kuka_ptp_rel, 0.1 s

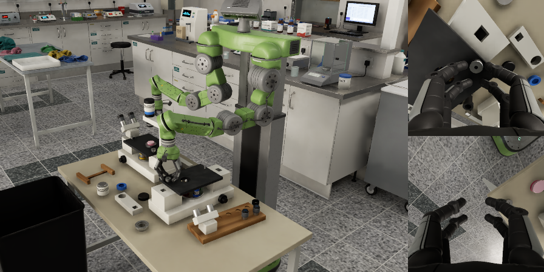R joints 75 -26 78 54 130 135 0, 179 -568 97, 0 0 -100, 58 81 0, 35, tips 18 -26 146, 18 25 147, -18 25 147, -18 -26 147. L joints -8 4 69 35 127 138 -92, 561 133 154, 0 0 -100, 68 -73 0, 30, tips 18 23 147, 18 -23 147, -18 -14 144, -18 14 144. Torso joints 662. Base. Camera 1373 1384 976, -57 -72 -39, -78 62 2

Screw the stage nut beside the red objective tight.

R: GRIP(35.1)
L: PTP_REL {A1 -0.08, A2 1.72, A3 -3.02, A4 1.89, A5 -0.94, A6 1.33, A7 11.54}
L: GRIP(30.9)
L: SET_middle({middle_x 0.0, middle_y -1.0, middle_z -0.3})
L: SET_ring({ring_x 0.0, ring_y 1.0, ring_z -0.3})
